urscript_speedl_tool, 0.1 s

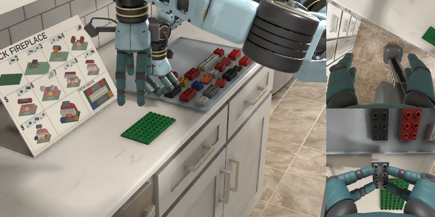R -28 767 1481, 0 100 1, 86 0 -51, 20, tips 19 -18 108, 19 18 108, -19 18 108, -19 -18 108. L -61 452 924, 0 100 0, 8 0 100, 112, tips 19 66 131, 19 -66 131, -19 -66 131, -19 66 131. Base. Camera 1726, -1 48 88, 100 1 0

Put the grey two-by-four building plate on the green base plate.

speedl(in_tool([-0.205, 0.129, 0.006, 0.00, 0.00, 0.00]), a=5) # right
rq_move(243) # right
set_thumb([0.000, 0.000, 0.000]) # right
set_index([0.000, 0.000, 0.000]) # right
set_middle([0.000, 0.000, 0.000]) # right
set_ring([0.000, 0.000, 0.000]) # right
speedl(in_tool([0.000, 0.000, 0.000, 0.00, 0.00, 0.00]), a=5) # left
rq_move(0) # left
set_thumb([0.000, 0.000, 0.000]) # left
set_index([0.000, 0.000, 0.000]) # left
set_middle([0.000, 0.000, 0.000]) # left
set_ring([0.000, 0.000, 0.000]) # left
set_base([0.000, 0.000, 0.00])
